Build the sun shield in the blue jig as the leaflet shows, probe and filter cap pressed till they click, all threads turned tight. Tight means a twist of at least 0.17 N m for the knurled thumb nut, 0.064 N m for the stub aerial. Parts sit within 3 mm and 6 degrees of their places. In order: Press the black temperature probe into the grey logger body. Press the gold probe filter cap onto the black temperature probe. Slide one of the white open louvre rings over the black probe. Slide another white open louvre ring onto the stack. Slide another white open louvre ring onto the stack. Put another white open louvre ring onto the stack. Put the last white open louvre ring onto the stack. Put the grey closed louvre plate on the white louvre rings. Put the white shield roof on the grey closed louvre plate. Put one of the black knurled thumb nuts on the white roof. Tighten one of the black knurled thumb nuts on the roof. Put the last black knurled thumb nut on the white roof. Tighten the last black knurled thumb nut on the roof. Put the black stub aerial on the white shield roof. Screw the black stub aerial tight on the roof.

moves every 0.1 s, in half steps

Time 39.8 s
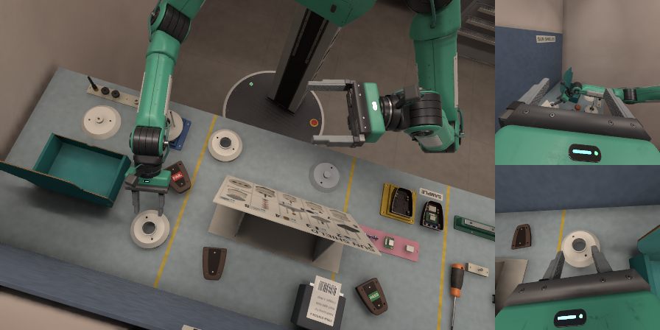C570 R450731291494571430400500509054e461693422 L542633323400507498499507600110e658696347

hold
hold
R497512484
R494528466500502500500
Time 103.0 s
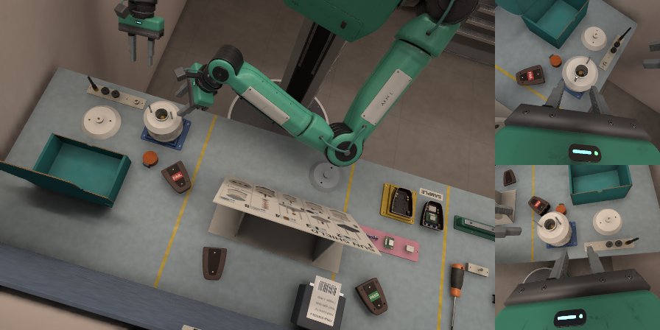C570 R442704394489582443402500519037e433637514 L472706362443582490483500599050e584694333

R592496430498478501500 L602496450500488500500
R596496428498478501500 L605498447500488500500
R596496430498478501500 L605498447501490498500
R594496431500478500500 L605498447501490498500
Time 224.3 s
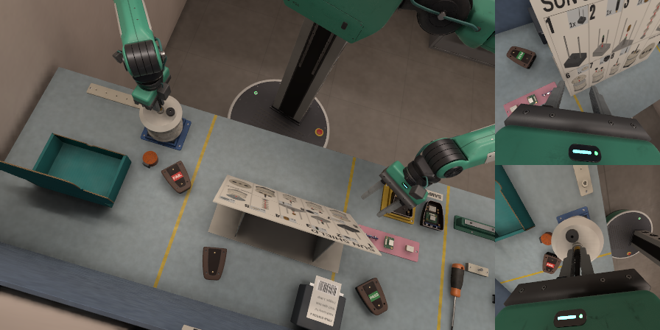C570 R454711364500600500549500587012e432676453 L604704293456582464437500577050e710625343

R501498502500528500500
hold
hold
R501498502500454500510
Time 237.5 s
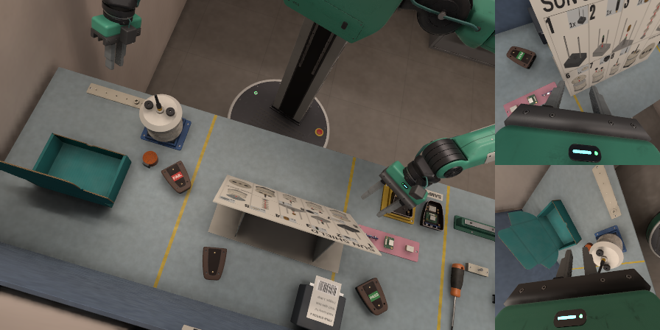C570 R429682377474588461553547570020e425651488 L603704293456582464437500577050e710625343

hold
hold
hold
hold
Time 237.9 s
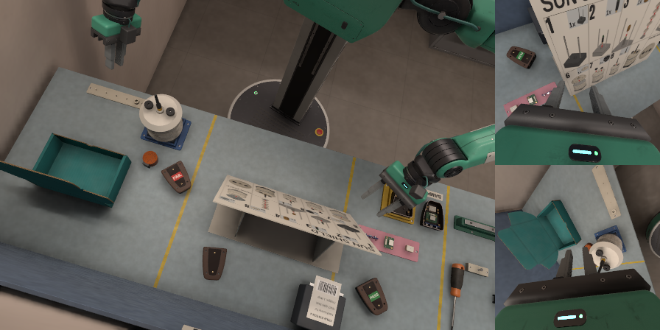C570 R429682377474588461553547570020e425651488 L603704293456582464437500577050e710625343

hold
hold
hold
hold
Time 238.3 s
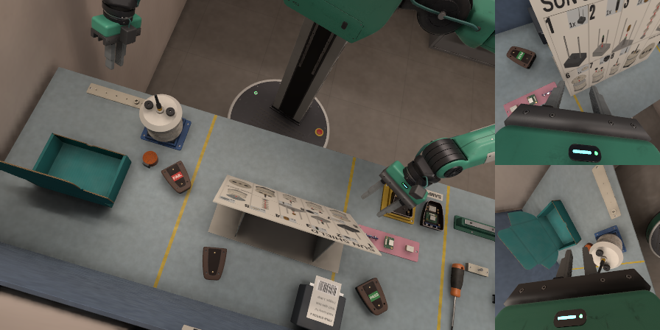C570 R429682377474588461553547570020e425651488 L603704293456582464437500577050e710625343

done
